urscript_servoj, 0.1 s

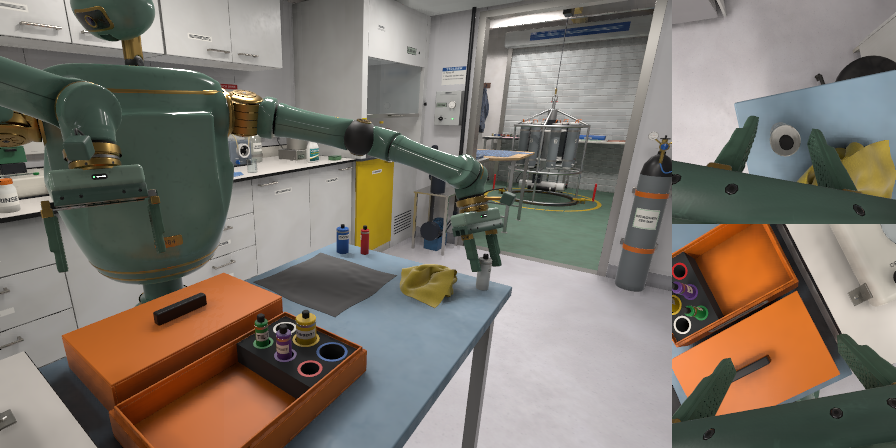R joints -58 147 62 125 103 -79 115, 428 -128 199, 33 0 -94, 0 -100 1, 110. L joints 77 56 -86 41 120 -62 -12, 587 569 62, 40 -6 -91, -16 -99 0, 54. Torso joints 387. Base. Camera 1013 -168 391, -77 57 -29, 59 80 0
servoj([-1.0186, 2.5608, 1.0820, 2.1859, 1.8036, -1.3857, 2.0002]) # right
rq_move(0) # right
servoj([1.3381, 0.9687, -1.5074, 0.7208, 2.1006, -1.0885, -0.2161]) # left
rq_move(129) # left
set_torso([0.387])
set_base([0.000, 0.000, 0.0000])

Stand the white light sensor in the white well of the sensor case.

servoj([1.3340, 0.9665, -1.5064, 0.7190, 2.0980, -1.0820, -0.2188]) # left
set_base([0.000, 0.000, -0.0001])
